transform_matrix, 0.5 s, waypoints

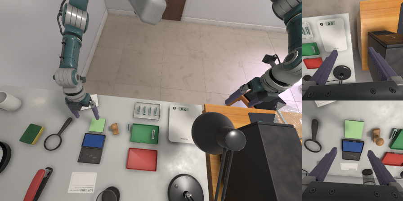R 426 -265 157, 27 0 -96, -2 100 0, 80. L 357 355 311, 0 0 -100, 0 100 0, 80. Camera 598 11 762, -43 1 -90, -9 99 5
right matrix: -0.962 -0.017 0.273 0.426 -0.016 1.000 0.004 -0.265 -0.273 0.000 -0.962 0.157; gripper: 0.080
left matrix: -1.000 0.000 0.000 0.357 0.000 1.000 0.000 0.355 0.000 0.000 -1.000 0.311; gripper: 0.080

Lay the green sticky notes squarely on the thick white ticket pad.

right matrix: -0.962 -0.017 0.273 0.426 -0.016 1.000 0.004 -0.265 -0.273 0.000 -0.962 0.098
left matrix: -1.000 0.000 0.000 0.357 0.000 1.000 0.000 0.355 0.000 0.000 -1.000 0.252
